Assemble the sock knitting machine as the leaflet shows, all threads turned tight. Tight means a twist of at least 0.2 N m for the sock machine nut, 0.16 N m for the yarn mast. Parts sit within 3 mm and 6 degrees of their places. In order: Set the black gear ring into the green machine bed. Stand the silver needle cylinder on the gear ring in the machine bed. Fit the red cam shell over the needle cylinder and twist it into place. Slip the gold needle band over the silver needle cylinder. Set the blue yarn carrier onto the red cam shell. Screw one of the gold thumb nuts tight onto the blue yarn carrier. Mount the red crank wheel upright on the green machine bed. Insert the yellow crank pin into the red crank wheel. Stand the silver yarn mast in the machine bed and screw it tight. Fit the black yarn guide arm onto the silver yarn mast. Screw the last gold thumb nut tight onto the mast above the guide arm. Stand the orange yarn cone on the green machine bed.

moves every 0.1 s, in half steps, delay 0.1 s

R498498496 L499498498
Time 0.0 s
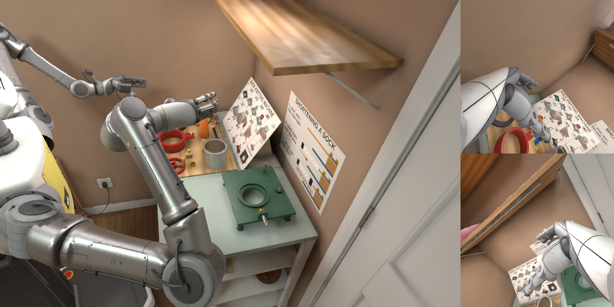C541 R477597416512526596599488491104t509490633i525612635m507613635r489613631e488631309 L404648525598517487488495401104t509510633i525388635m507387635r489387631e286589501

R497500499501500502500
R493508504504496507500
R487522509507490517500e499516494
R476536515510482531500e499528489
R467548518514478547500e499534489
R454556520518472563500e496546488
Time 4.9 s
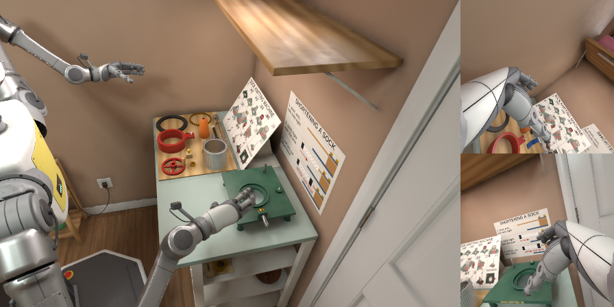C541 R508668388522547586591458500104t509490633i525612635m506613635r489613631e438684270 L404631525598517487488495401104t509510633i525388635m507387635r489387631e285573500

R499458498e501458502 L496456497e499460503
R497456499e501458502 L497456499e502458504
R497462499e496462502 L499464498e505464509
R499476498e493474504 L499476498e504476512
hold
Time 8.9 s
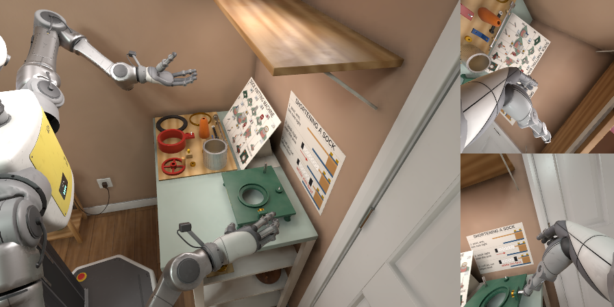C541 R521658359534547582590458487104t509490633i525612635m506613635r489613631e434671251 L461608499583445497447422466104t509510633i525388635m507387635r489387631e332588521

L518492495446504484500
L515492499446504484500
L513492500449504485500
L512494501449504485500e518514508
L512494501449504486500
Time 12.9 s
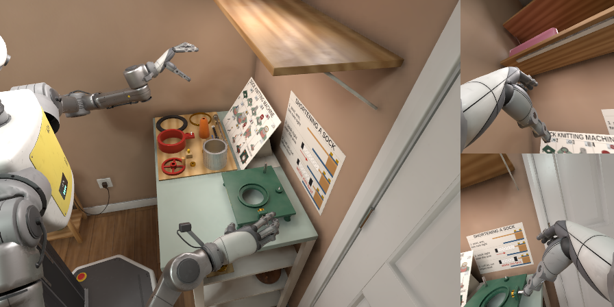C541 R521658359534547582590458487104t509490633i525612635m506613635r489613631e434671251 L464619523593534515478583448104t509510633i525388635m507387635r489387631e335665509

L479520520452504478500e503552460
L479520520450504479500
L482520521451504481500
L483518518457504483500
L485516515465502485500
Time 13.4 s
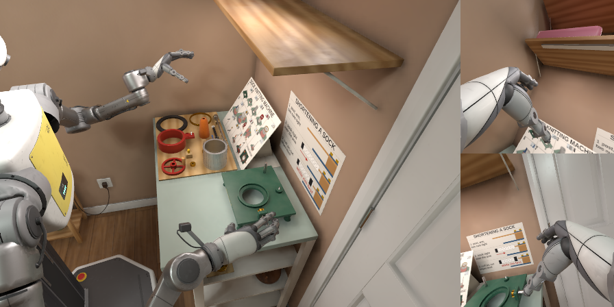C541 R521658359534547582590458487104t509490633i525612635m506613635r489613631e434671251 L460624528598519499488556418104t509510633i525388635m507387635r489387631e336678499

L490508507479500491500
L496502502
hold
L497498499500500500500
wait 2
Li499500500m500507500r500502500
L499498498i496500500m499528494r499521500
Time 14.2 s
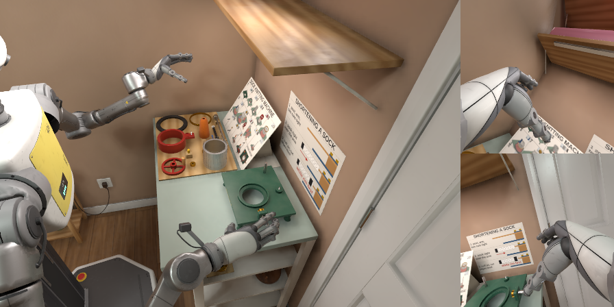C541 R521658359534547582590458487104t509490633i525612635m506613635r489613631e434671251 L458626530599513496490545411104t509510633i525388635m507387635r489387631e336682495

Li493500500m499554474r499555485
Li493500500m500555451r500563458
Lm501533457r501544444
Lm501511476r502516457
Lm501502492
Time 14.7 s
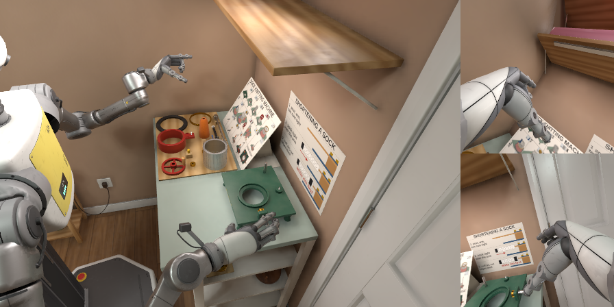C541 R521658359534547582590458487104t509490633i525612635m506613635r489613631e434671251 L458626530599513496490545411074t509510633i517388634m506451591r488455592e337682495

Lm500501494r501500494
hold
hold
L492518511503502510500t501495501i500508502
L487542523505504522500t501491501i499512502
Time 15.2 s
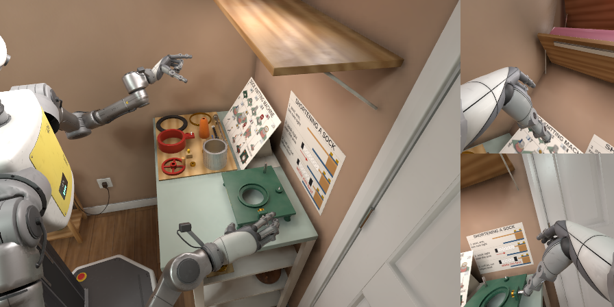C541 R521658359534547582590458487104t509490633i525612635m506613635r489613631e434671251 L458626530599513496490545411073t509510633i517388634m506453580r490457572e337682495

L482564535506504533500t502489501i500514501e431430541
L480576543507506539500t502490500i500511499e428410548
L481582544509506543500t502491499i500509496e435400548
L481584544510506544500t502491496i500508493
L481584544509506545500t502490493i500509491
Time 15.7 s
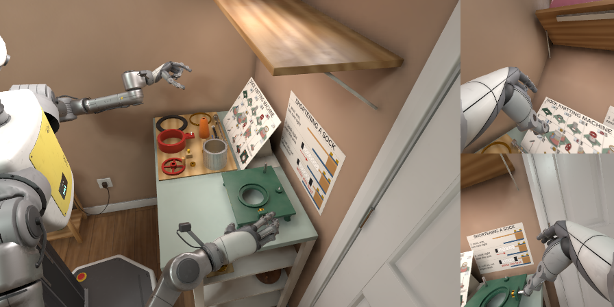C541 R521658359534547582590458487104t509490633i525612635m506613635r489613631e434671251 L455641538593537493476545414051t511497634i517405635m506453580r490457572e321665504

L481582544509508545500t502490490i500509491
L483584543509508545500t502490492i500510495
L484584543509506545500t502490495i501510498
L484584543510506544500t501492498i500504500
L484584543510506544500i501504500
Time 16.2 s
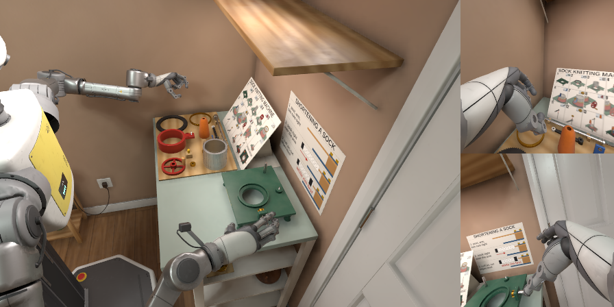C541 R521658359534547582590458487104t509490633i525612635m506613635r489613631e434672251 L450665549571570492454538420027t514481623i517421624m506453580r490457572e317640515

L483584543509506545500t500497500i500502500e548416535
L483584545509506545500t498507502i500502499e561430533
L483584545510506544500t500496498i502509497m500500498r500499498
L484584543510508544500t501497499i500501500m500500501r499500500
L483584541509508543500t501492498i501503499m501500500r500500499
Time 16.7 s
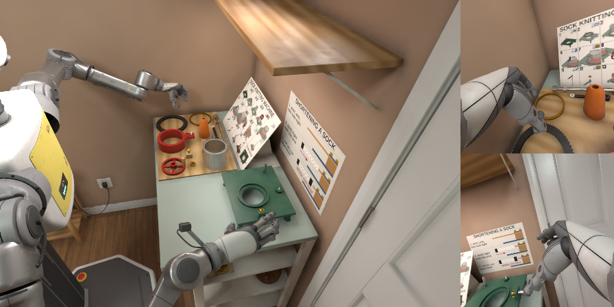C541 R521658359534547582590458487104t509490633i525612635m506613635r489613631e434672251 L445691562535593496436522426021t515478623i518428623m506453579r490457571e329623523

L485580535508506541500t500499500i499496501m500500501r500500501
L489564526506504533500
L493544517506504524500i499497501
L495522507505502513500
L496506502
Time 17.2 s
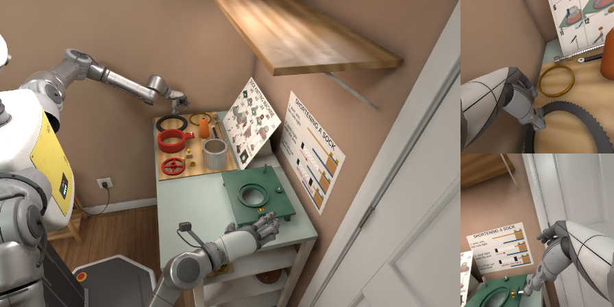C541 R521658359534547582590458487104t509490633i525612635m506613635r489613631e434671251 L441710572505600501428505431016t516472622i518427623m507453580r489456571e343625525

hold
hold
hold
hold
L500498496
L499496494
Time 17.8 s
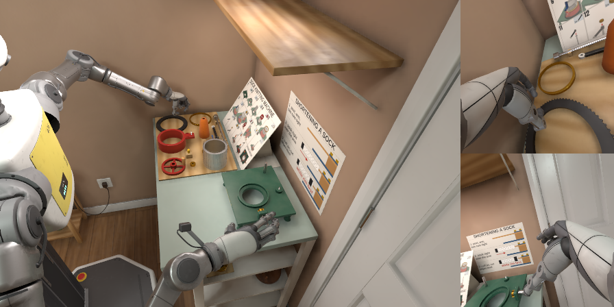C541 R521658359534547582590458487104t509490633i525612635m506613635r489613631e434671251 L440711572503600503427504431016t516473622i517426623m507453580r489456571e344626525

L498496496
hold
hold
hold
L502518499
L502538499
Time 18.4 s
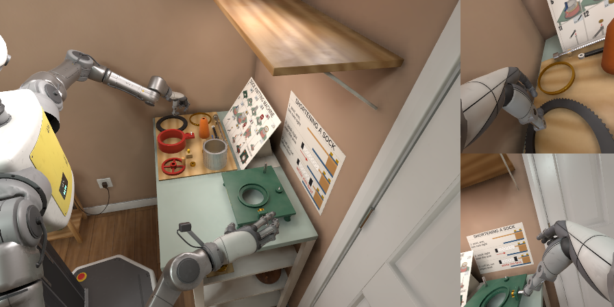C541 R521658359534547582590458487104t509490633i525612635m506613635r489613631e434671251 L440711572503600503427504431017t516473622i517426623m507453580r489456571e343626525

L502548499498498501500
L500540500
L499530498
L498522496
hold
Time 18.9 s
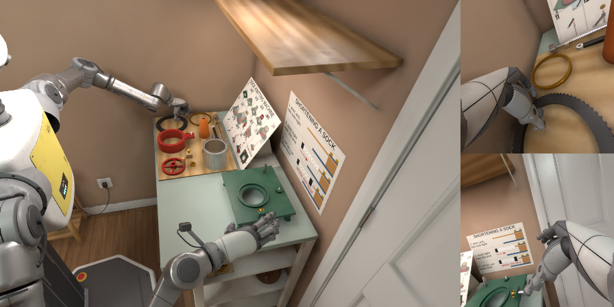C541 R521658359534547582590458487104t509490633i525612635m506613635r489613631e434671251 L441721572502600501428503431017t516473622i517426623m507453580r489456571e346634524

hold
Lt500499501i500501501
L497500499t501496501i501504501
Li501505500
Lt501495500i501506500
Lt501495500i500505500
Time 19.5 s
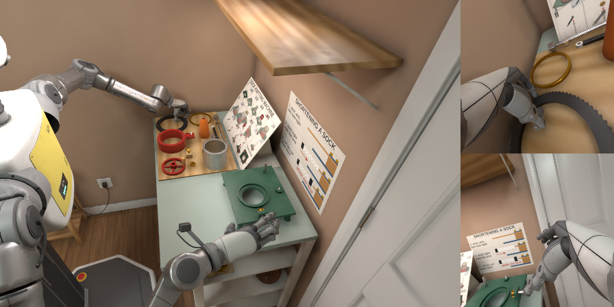C541 R521658359534547582590458487104t509490633i525612635m506613635r489613631e434671251 L441722572502600502428503431013t516470622i518429624m507453580r489456571e346635524

L499502498t501495500i499500500
Lt501495500
Lt500499500i500501500
Lt501493498i502510497m500500499r500500498
Lt501486495i503517493m500500497r500500497
Lt502480492i504521489m500500496r500500497
